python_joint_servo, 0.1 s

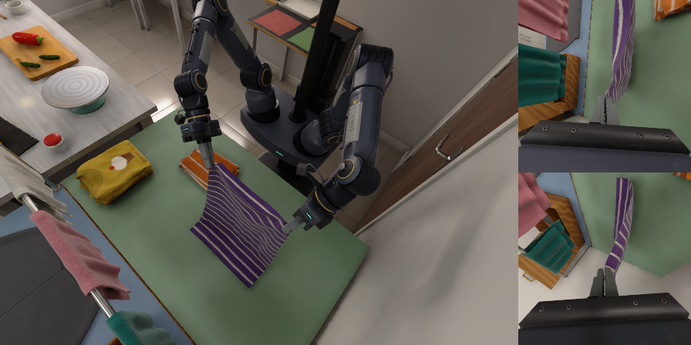R joints -6 25 23 89 4 35 94, 544 35 1139, 40 66 -63, -85 0 -53, 2. L joints -41 21 -71 82 -148 -62 49, 543 322 1140, 52 -24 -82, -85 0 -53, 2. Torso joints 496. Base. Camera 773 366 1747, -43 -29 -86, -65 75 7
right.servo_j([-0.101, 0.443, 0.404, 1.547, 0.074, 0.612, 1.644])
right.gripper.move(0.002)
left.servo_j([-0.716, 0.363, -1.234, 1.432, -2.577, -1.079, 0.858])
left.gripper.move(0.002)
torso.move(0.496)
base.move(0.000, 0.000, 0.000)

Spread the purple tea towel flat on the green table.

right.servo_j([-0.082, 0.407, 0.416, 1.655, 0.111, 0.587, 1.658])
right.gripper.move(0.000)
left.servo_j([-0.832, 0.381, -1.397, 1.523, -2.556, -1.109, 0.808])
left.gripper.move(0.004)
